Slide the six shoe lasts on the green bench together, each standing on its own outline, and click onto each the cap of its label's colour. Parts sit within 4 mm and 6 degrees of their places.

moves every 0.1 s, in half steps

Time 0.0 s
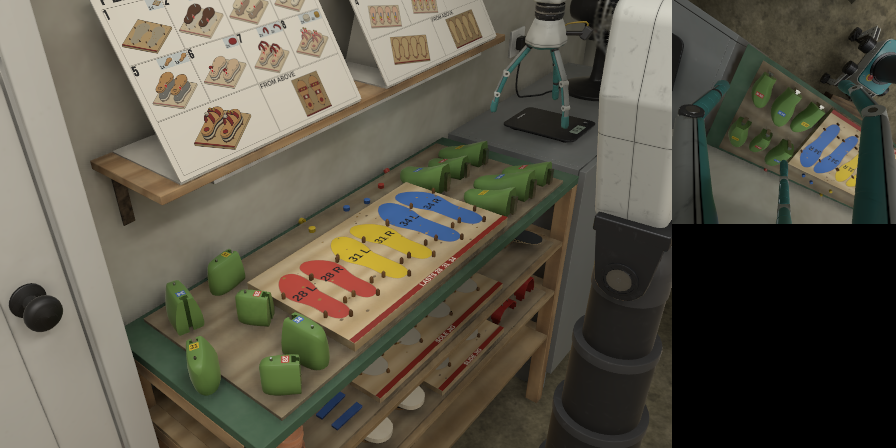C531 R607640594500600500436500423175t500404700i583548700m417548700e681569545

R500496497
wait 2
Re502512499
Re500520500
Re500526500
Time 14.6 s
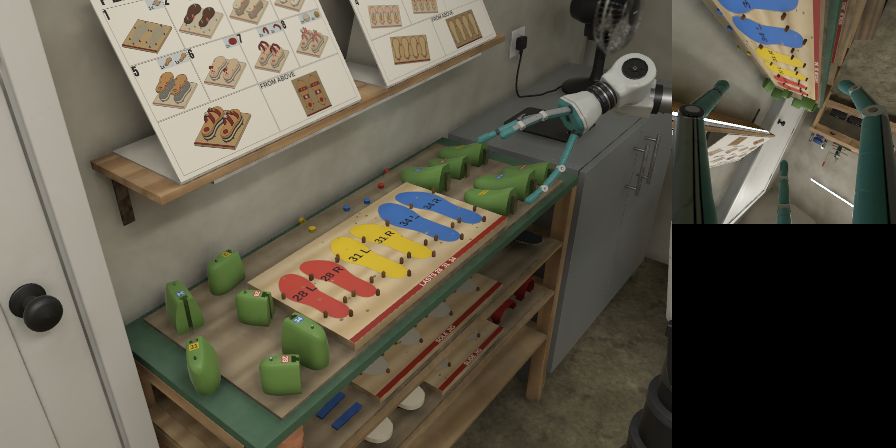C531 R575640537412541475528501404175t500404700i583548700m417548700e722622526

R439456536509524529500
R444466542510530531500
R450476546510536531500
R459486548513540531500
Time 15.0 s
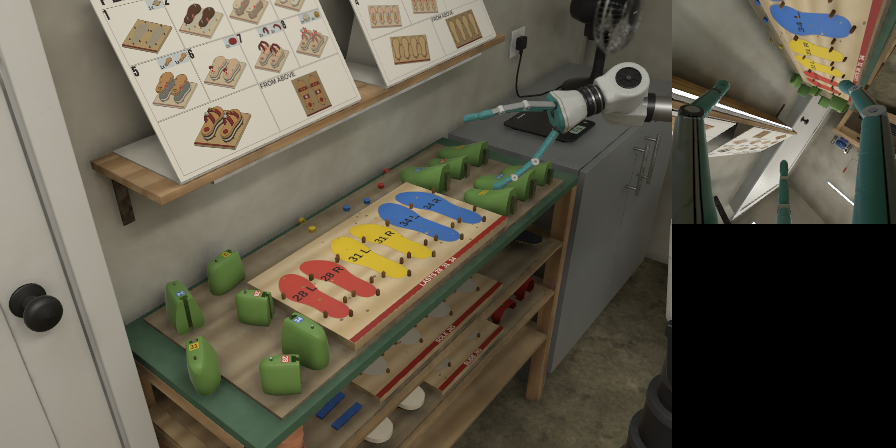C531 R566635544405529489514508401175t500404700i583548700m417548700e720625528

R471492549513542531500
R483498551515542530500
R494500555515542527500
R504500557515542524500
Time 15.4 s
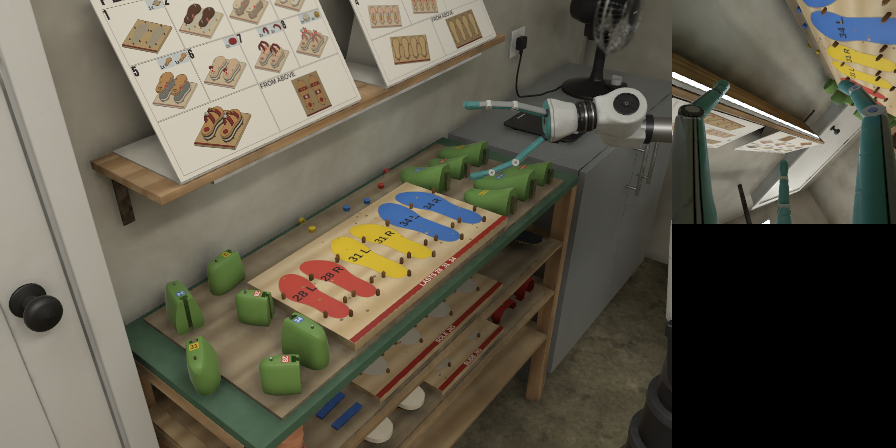C531 R562633555402513513489516402175t500404700i583548700m417548700e720631525

R514500559517542523500
R523500561520542520500
R532498562521542519500
R536496558523540515500
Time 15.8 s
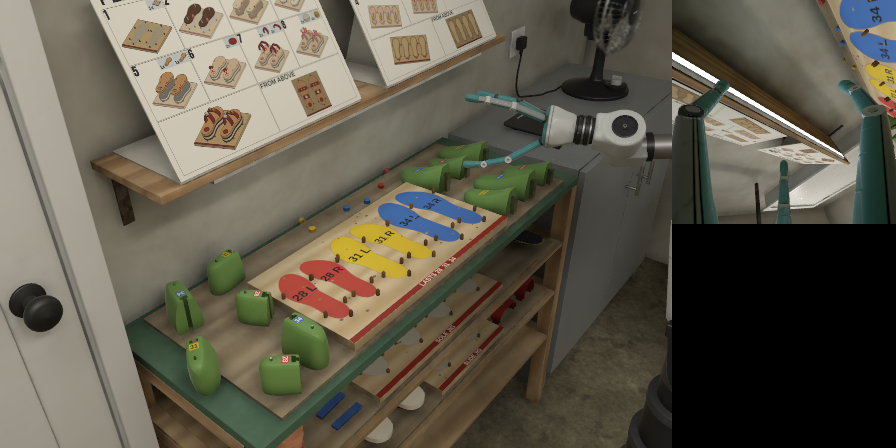C531 R566633568407497538463523410175t500404700i583548700m417548700e720632523

R540494553526540509500
R541490549528540505500
R542488543530542501500
R542488537529544497500
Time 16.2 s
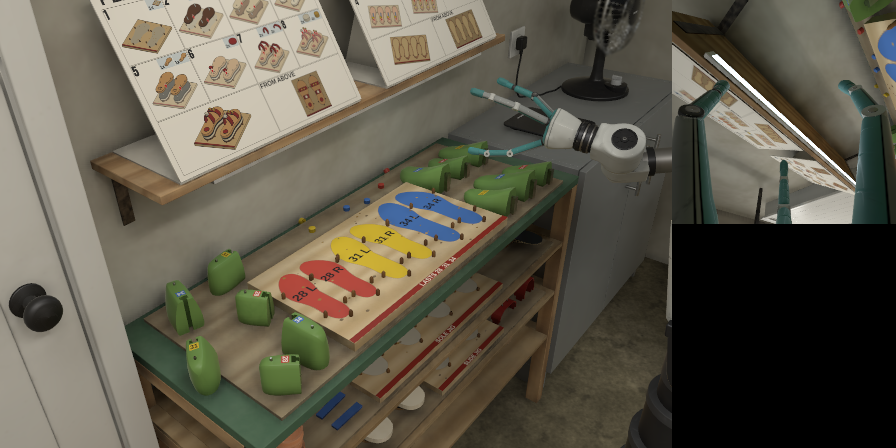C531 R574631578418487556444535425175t500404700i583548700m417548700e720634521

R541488533529544491500
R542490530525546486500
R544492531523546481500e489506509
R544498531517546477500e489504512
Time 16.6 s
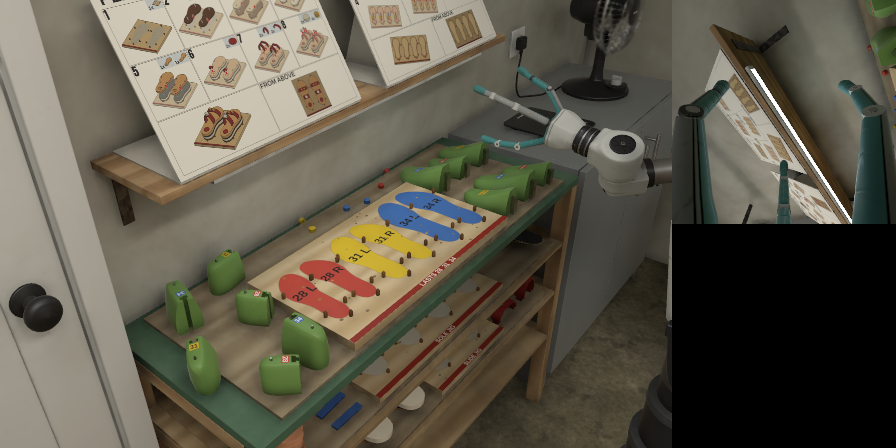C531 R580629584431484570432547444175t500404700i583548700m417548700e719636522

R546500532515544474500
R546504532509542471500
R547506536505542469500
R547506539501540467500
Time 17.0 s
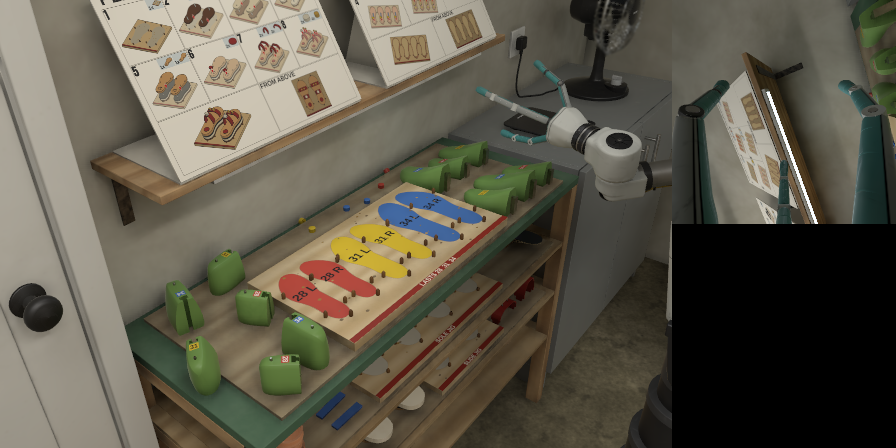C531 R590631591449489585430562466175t500404700i583548700m417548700e716636524

R548506544498540467500
R549504545494540468500
R549502548491538471500
R550500549488536471500
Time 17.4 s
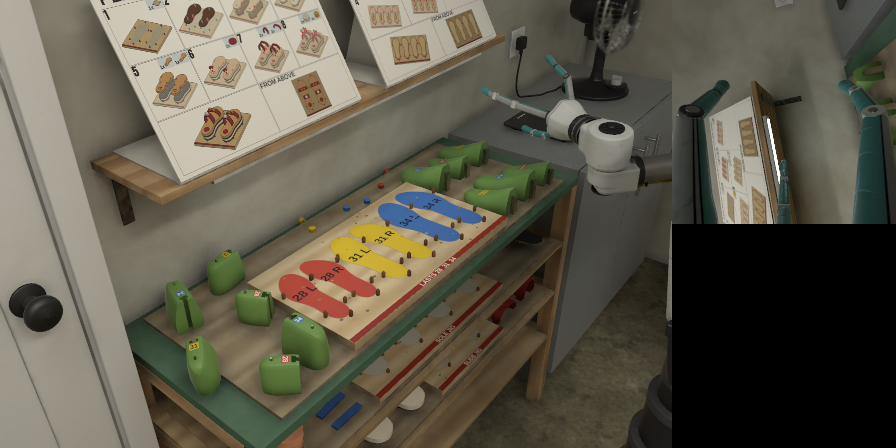C531 R598632599464497593435572477175t500404700i583548700m417548700e713638528

R550500552484536472500
R553498552479534473500
R551496551475534477500
R550494549469532479500
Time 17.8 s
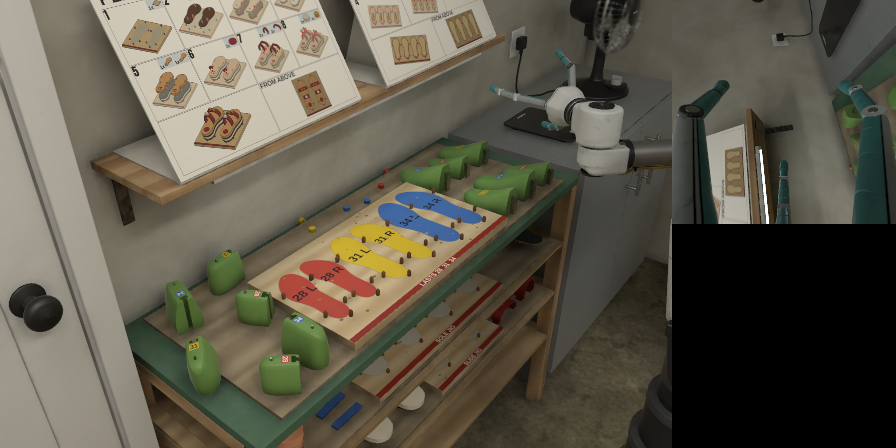C531 R607633608483511598442579481175t500404700i583548700m417548700e708637532

R545494543463528481500
R541496536456524482500
R528498524450516487500
R515498511445508491500
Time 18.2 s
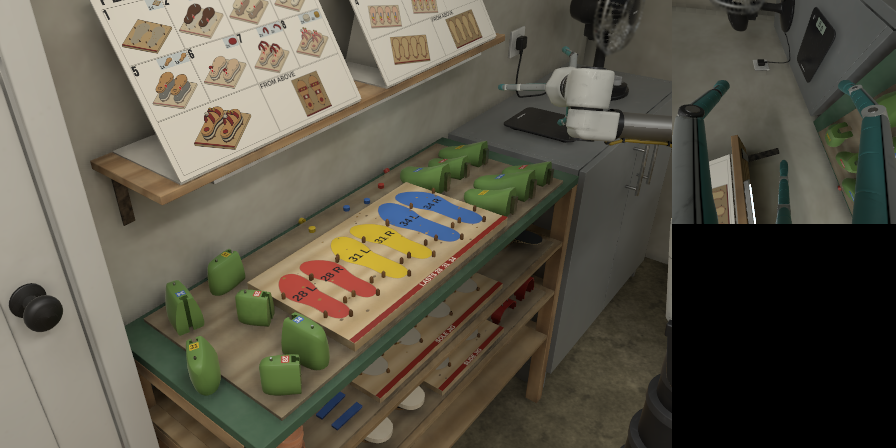C531 R616635615500537593447579469175t500404700i583548700m417548700e702636538

R496498495444498495500
R480496486445490500500
R461494476450480506500
R450490472454474510500
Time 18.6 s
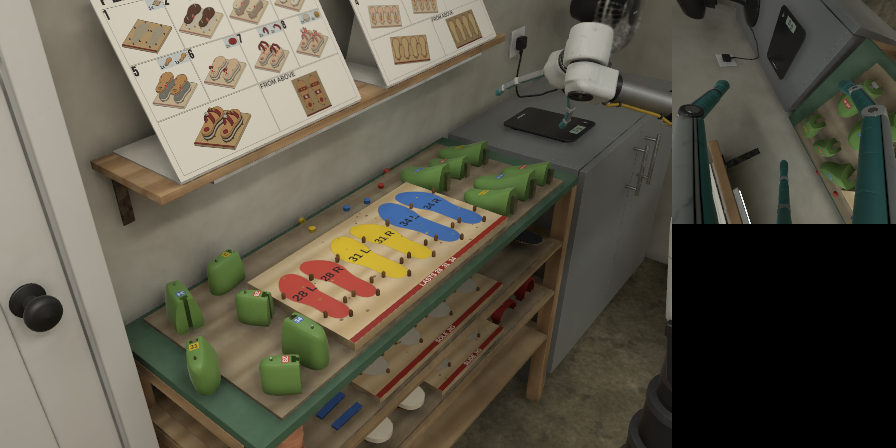C531 R612637613495562578450566444175t500404700i583548700m417548700e696634543

R442488466459470514500
R439488462462470514500e487486516
R441494458465468514500e500474513
R445500454465468511500e506474510
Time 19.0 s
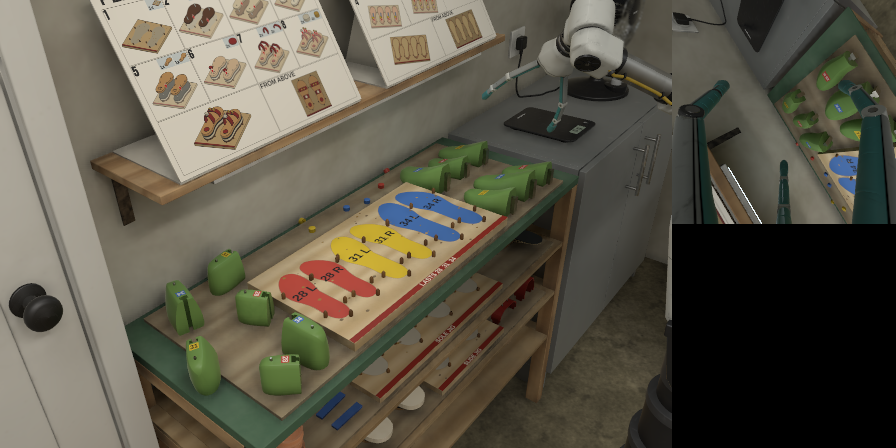C531 R602637606478576561457549424175t500404700i583548700m417548700e692632546

R453510448464470510500e516464507
R463520445463472506500e515468505
R475528445464476501500e513478502
R486532449469480498500e506490500
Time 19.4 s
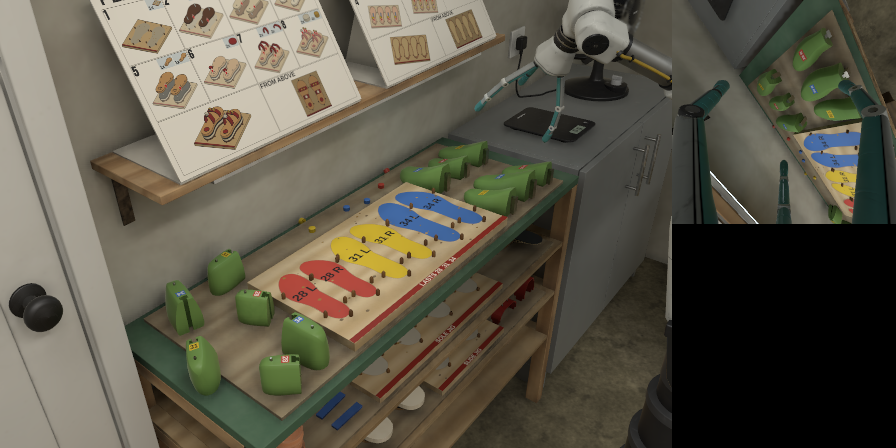C531 R596641597469586541468532411175t500404700i583548700m417548700e694627547

R492530457475486495500e511482501
R497524466479490494500e517470501
R501516473485492495500e517470501
R502510480489494496500
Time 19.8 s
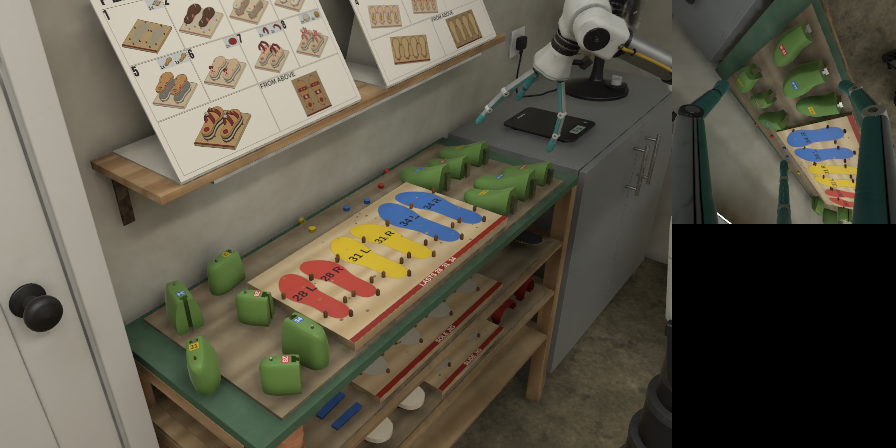C531 R595646591469590530475522406175t500404700i583548700m417548700e695623548

R501506486
hold
hold
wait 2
Re513482500
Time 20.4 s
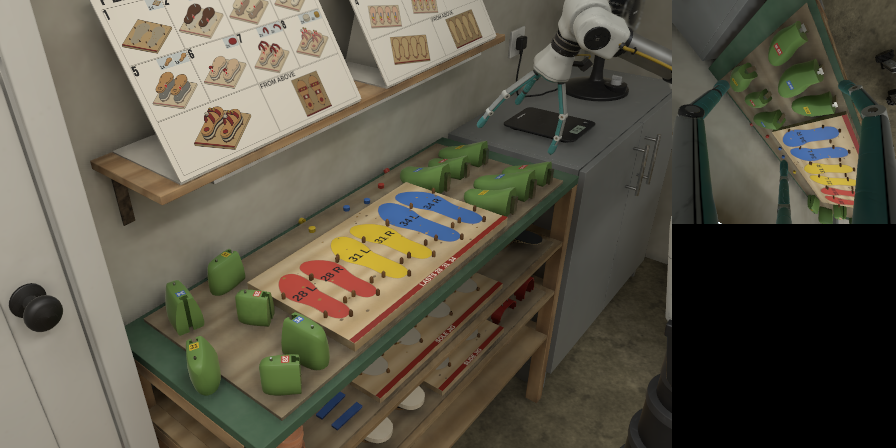C531 R595647590470591528476521405175t500404700i583548700m417548700e696622548

Re528450499
Re538426499
Re540412498
Re536418496
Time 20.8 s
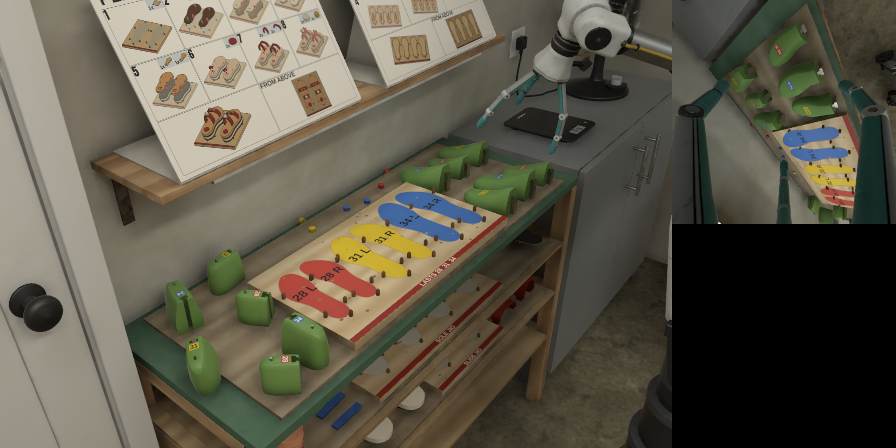C531 R595647590470591528476521405175t500404700i583548700m417548700e700614548

Re527428495
Re522440495
Re519448494
Re516456494
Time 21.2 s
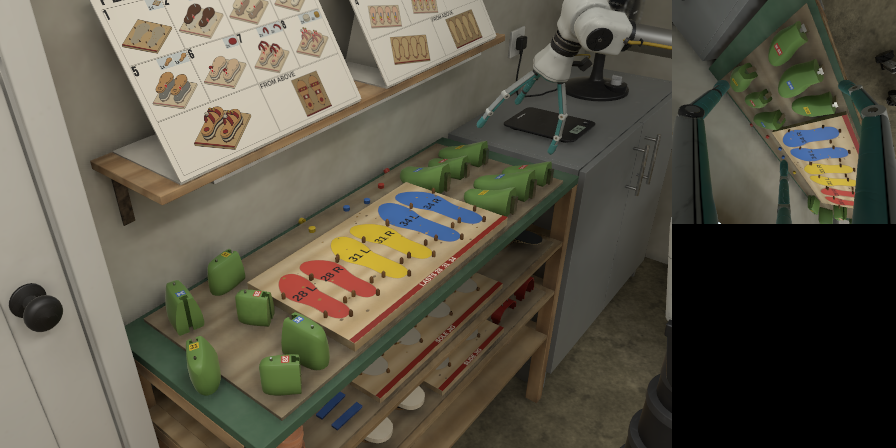C531 R595647590470591528476521405175t500404700i583548700m417548700e703604548

Re512464495
Re512468495
hold
Re510476497
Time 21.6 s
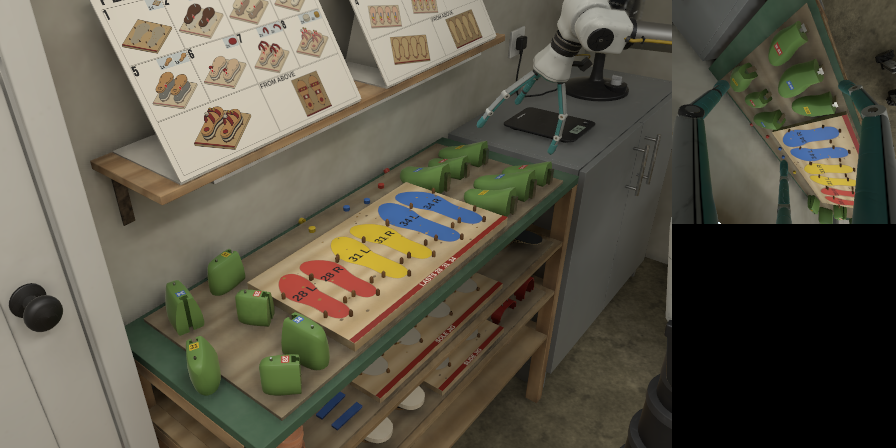C531 R595647590470591528476521405175t500404700i583548700m417548700e704599547

R500498497
Re509478498
hold
hold
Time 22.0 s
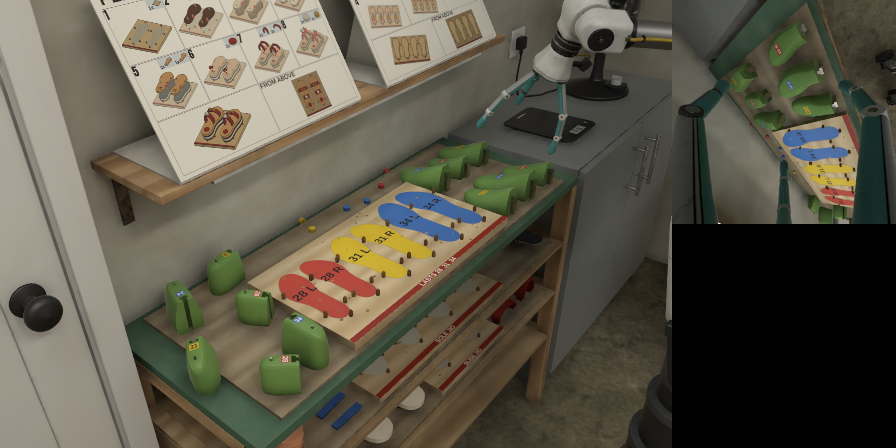C531 R595647590470591528476521405175t500404700i583548700m417548700e705596547

hold
Re504490499
Re503484497
Re503484497
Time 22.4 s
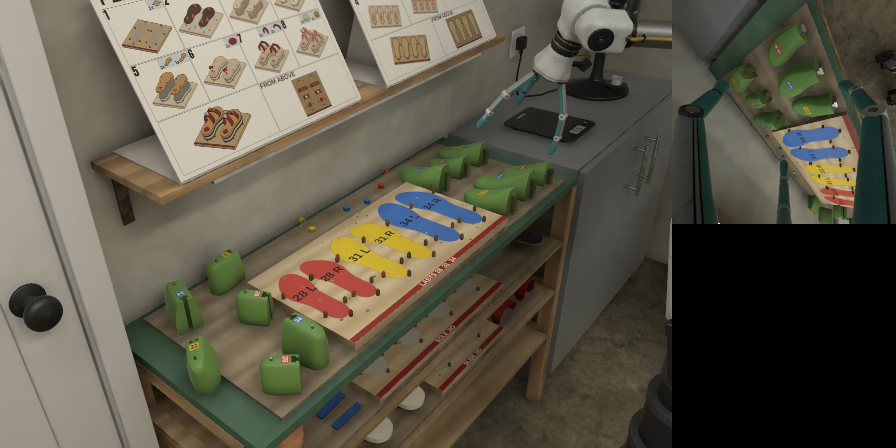C531 R595647590470591528476521405175t500404700i583548700m417548700e705595547

hold
hold
hold
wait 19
R506506495500502500500t500503500i497498500m503498500
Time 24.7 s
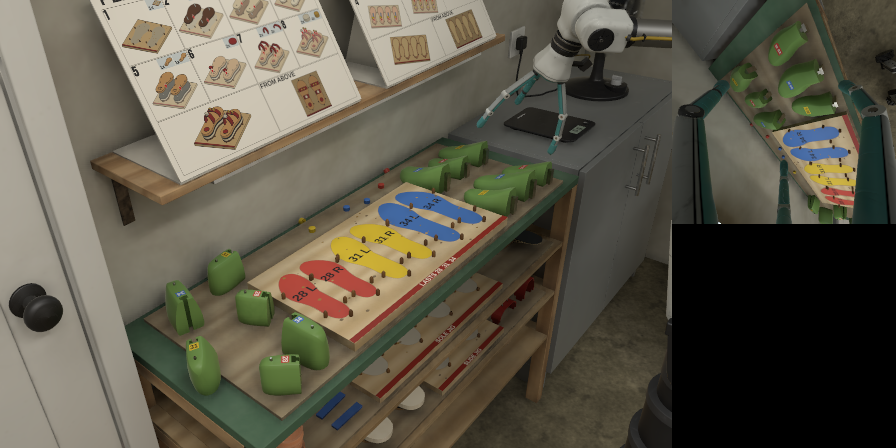C531 R595647590470591528476521405175t500404700i583548700m417548700e705595547

R512520492499502498500t500509500i492496500m508496500
R522544486497504497500t500512500i490494500m510494500
R534566481496504495500t500511500i490494500m510494500
R543588476495506494500t500511500i491494500m510494500
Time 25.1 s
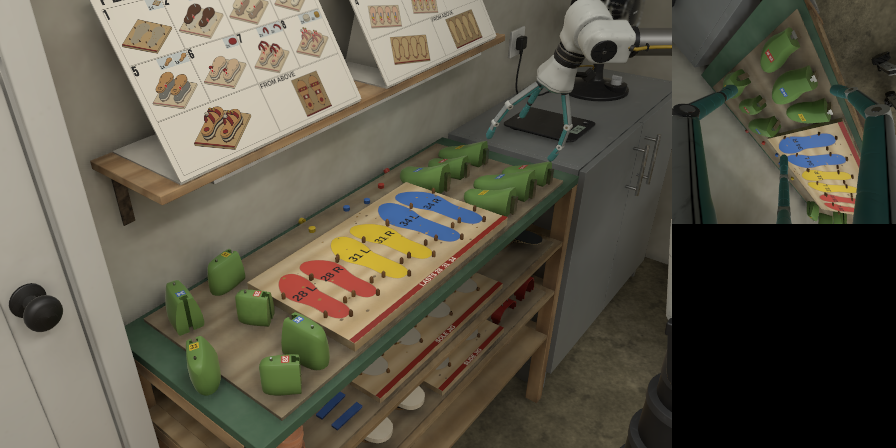C531 R599655588472592527474520405151t500418700i571541700m429541700e707595545

R550600476495506494500t500511500i490495500m510495500
R545598475493506495500t500511500i490495500m510495500
R537586482t500511500i490495500m510494500
R522562489497504497500t500511500i491494500m509494500
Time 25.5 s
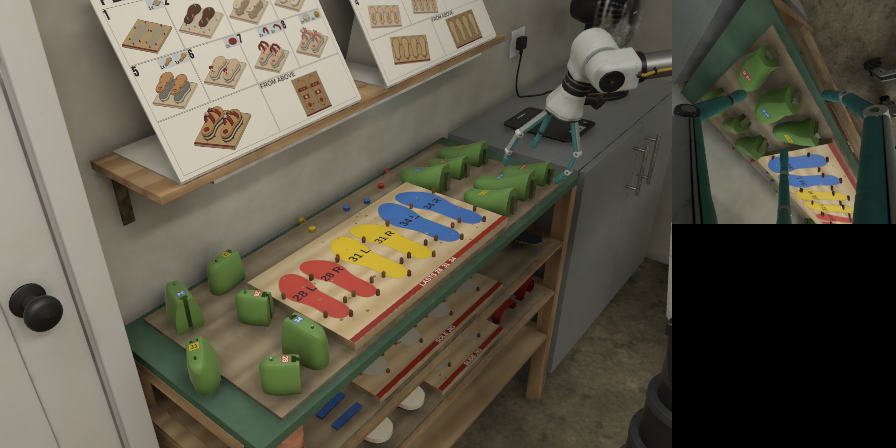C531 R606670585475594525472517406122t500433700i558534700m442534700e712594542

R510540494t500511500i490494500m510494500
R502520496t500511500i490494500m510494500
R500508497t500511500i490494500m510494500
Rt500511500i490494500m509495500
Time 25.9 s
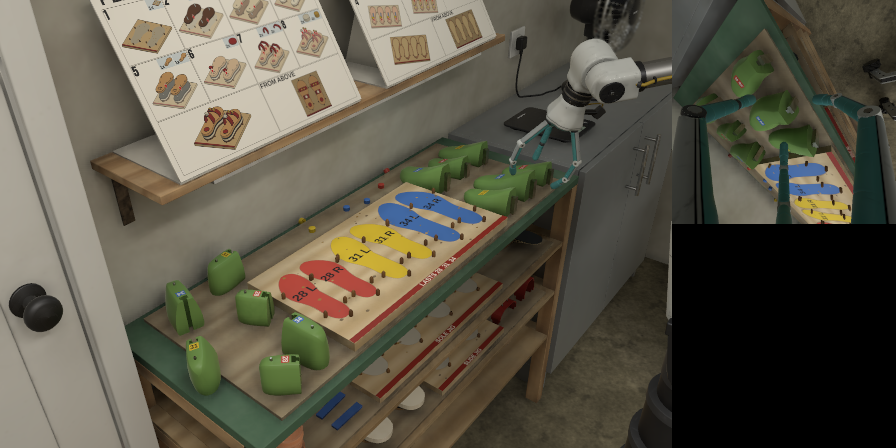C531 R607674585476594525471517406093t500447700i546527700m454526700e712595542

Rt500508499i490494499m510494499
Rt500501500i499500500m501500500
Rt500504500i495497500m505497500
Rt500500501i501501500m499501500
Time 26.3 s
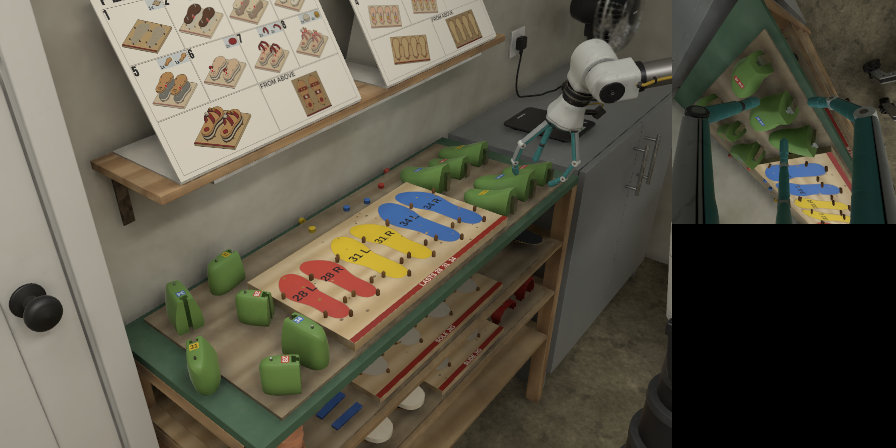C531 R607674585476594525471517406080t500453700i540523700m460523700e712595542

Rt500501500
R499500498i502501500m498501500
R497504500
R496514501
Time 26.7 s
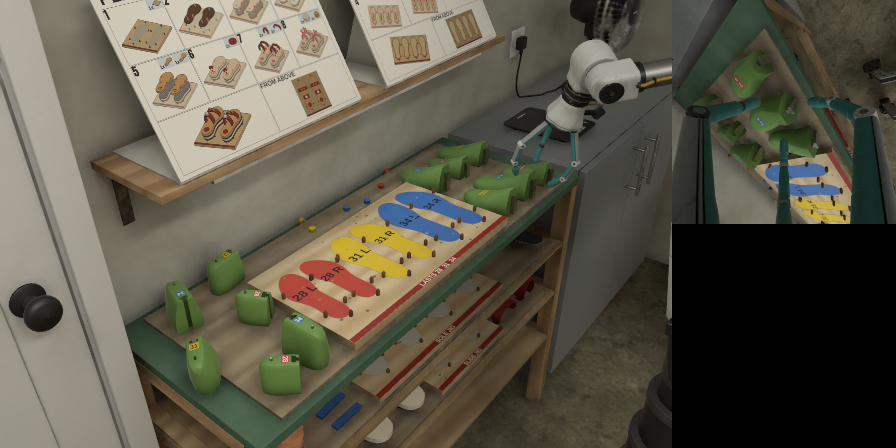C531 R607675585476594525471517406082t500453700i541524699m459524699e712595542

R493526504
R491538508
R488546510500498500500
R487546509
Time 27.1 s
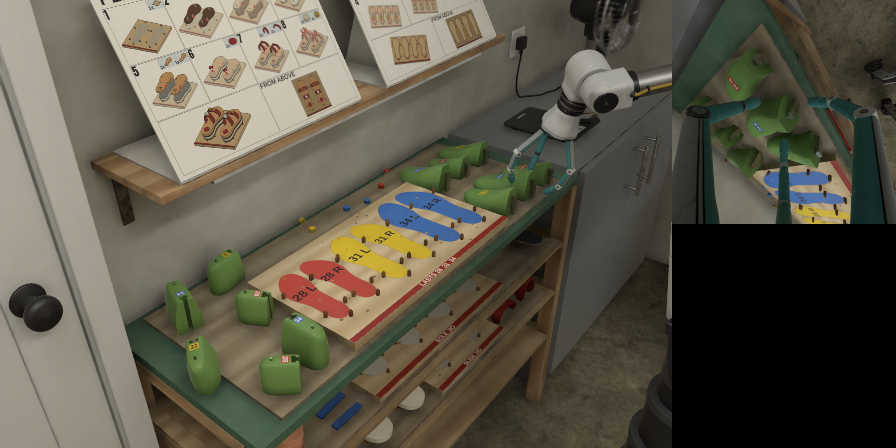C531 R605681587476594524471517406082t500453700i541524699m459524699e710597543

R489540509
R491530505
R494520502
R496510501
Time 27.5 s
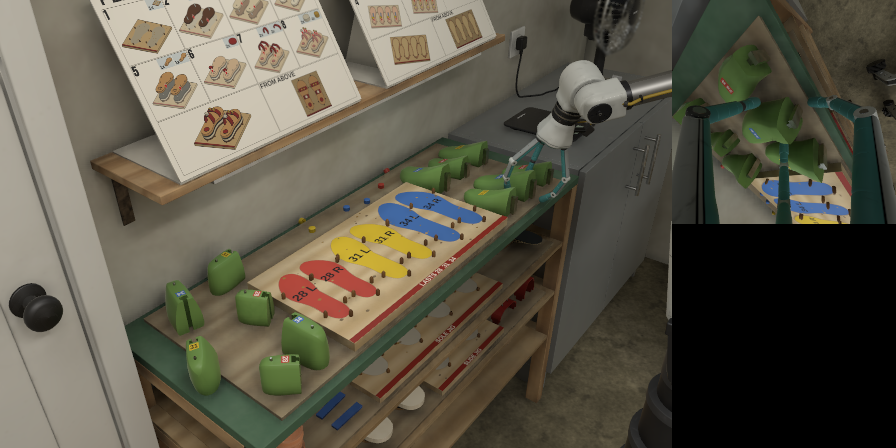C531 R604686588476594524472517406082t500453700i541524699m459524699e708599545

hold
hold
hold
Rt500505500i496497500m504497500
hold
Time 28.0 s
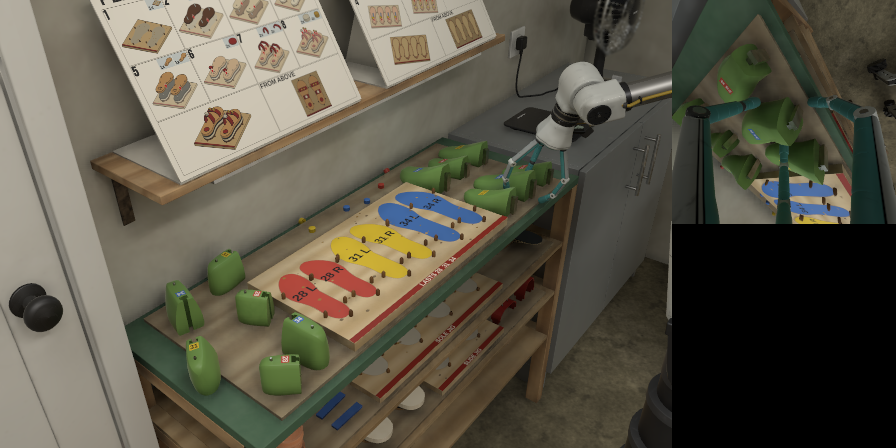C531 R604687588476594524472517406082t500453700i541524699m459524699e707599545

Rt500505500i496498500m504498500
Rt500505500i499500500m505498500
Rt500505500m505498500
Rt500505500m504497500
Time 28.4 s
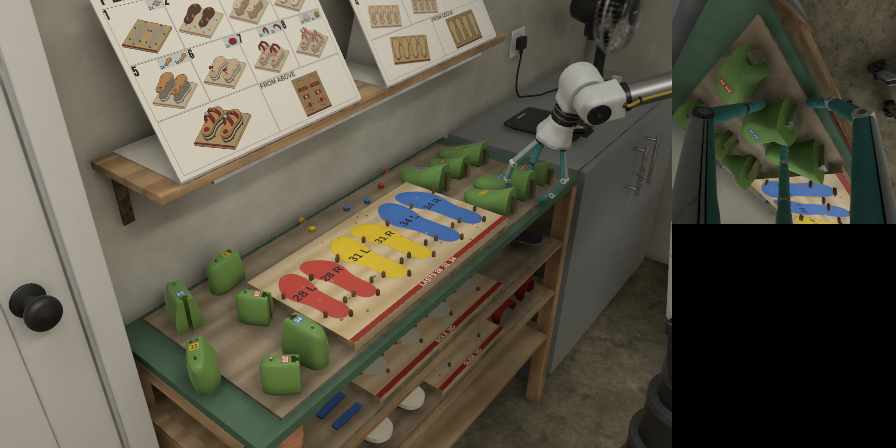C531 R604687588476594524472517406070t500461700i539522700m465521700e707599545

Rt500505500m499500500
Rt500505500m499500500
Rt500506499i492496499m508495499
Rt500517496i476486495m525485494
Rt500528492i461477489m539477487
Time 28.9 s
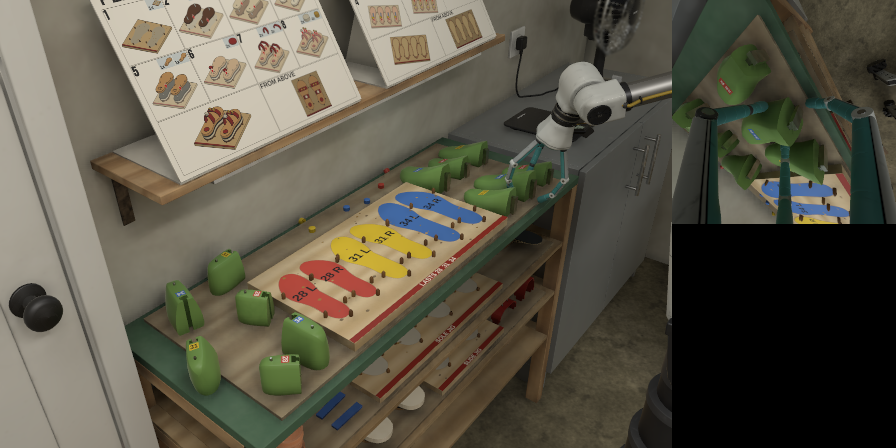C531 R604687588476594524472517406063t500466699i537521700m470521699e707599545

Rt500531490i457475486m539474485
Rm536472486
Ri471486490m535469485
Rm534468485
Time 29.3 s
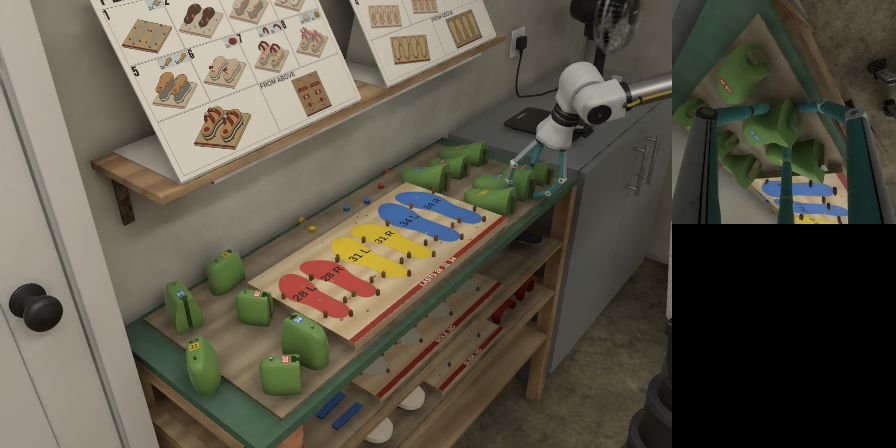C531 R604687588476594524472517406053t500469698i527515698m472523699e707599545

Rm534467485
R500496497
R500492497i471487490m533466485
R500484497m532466486
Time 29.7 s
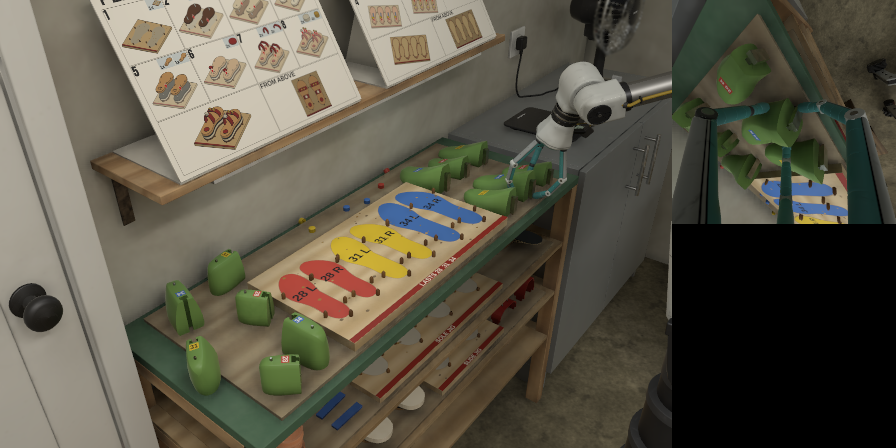C531 R604687588476594524472517406053t500468698i526515698m470521699e707599545

R500474497
R500466497
R500460497i475486492m535468485
R500460497
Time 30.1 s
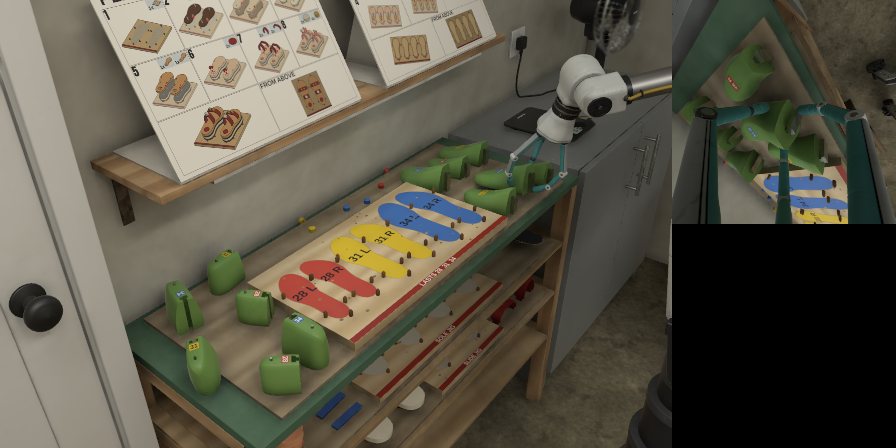C531 R604682588476594524472517406052t500468698i523517697m467519700e708598545

R499468496
R500478497i477485492
hold
R500492497
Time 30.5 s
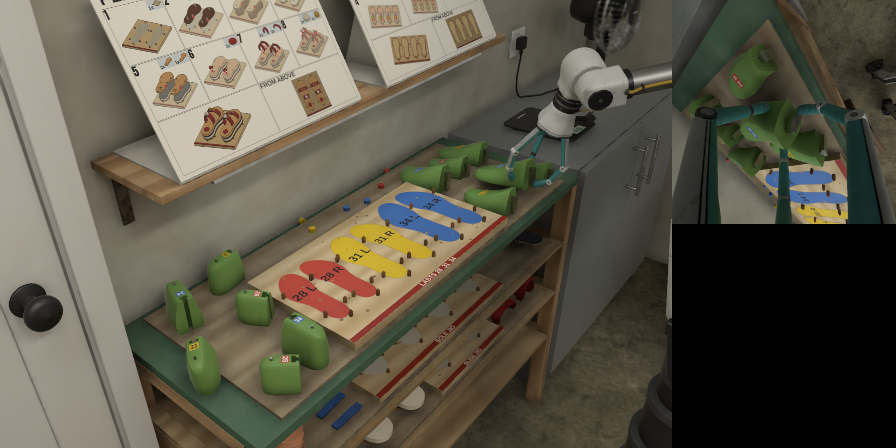C531 R604679588476594524472517406052t500468698i523516697m467519700e708598545

Ri478485493m537469484
hold
R499496496501500502500
hold
R500496497t499530491i479486493m537468483
R499494496
R492486494
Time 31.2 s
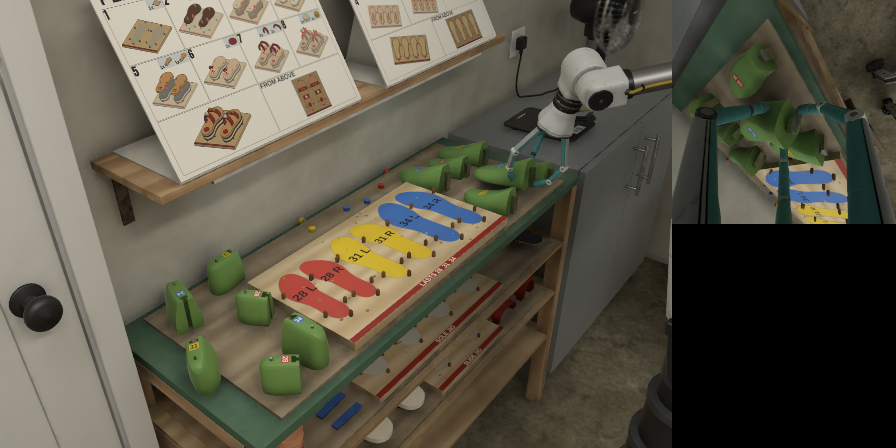C531 R604679588476594524472517406052t500468698i524516697m467519700e708597544

R482476489t499529492i480486494m536469484
R465456480
R448440470501498502500t499529492i481486494
R428426462503496503500t499529492m538468483
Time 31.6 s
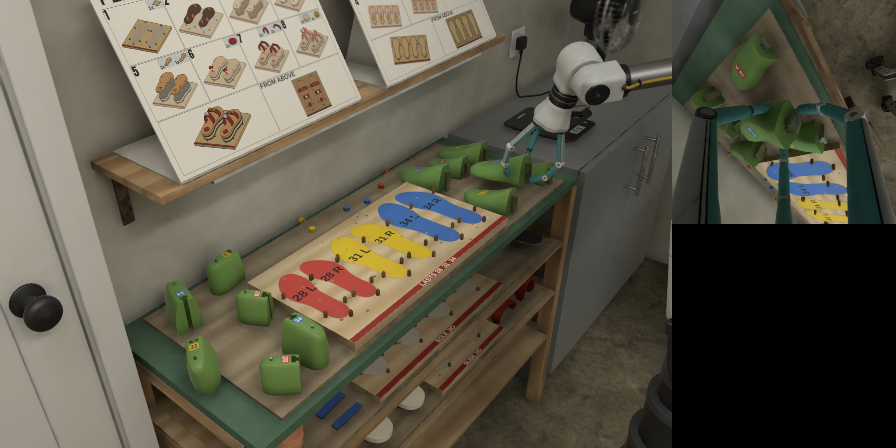C531 R601676587476594524472517406053t500468698i524516697m468519700e706598546

R411424455503494503500e439512536
R398436451503494503500t499529492i482487494
R388456446504494502500
R381484446505494503500
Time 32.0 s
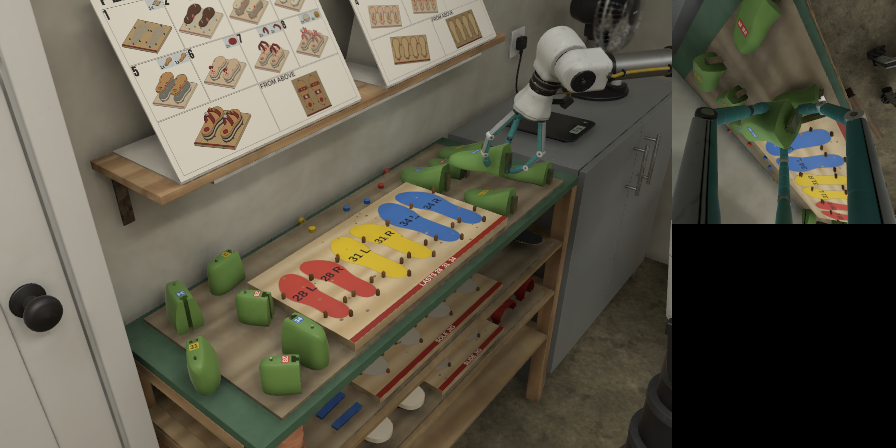C531 R584665579474593524475518405053t500468698i524516697m468519700e694601553

R377508448505494503500t499529492i483488495
R377528455504494505500
R383542461504494505500t499529492i484488495m537467483
R403548470t499530491m537467482
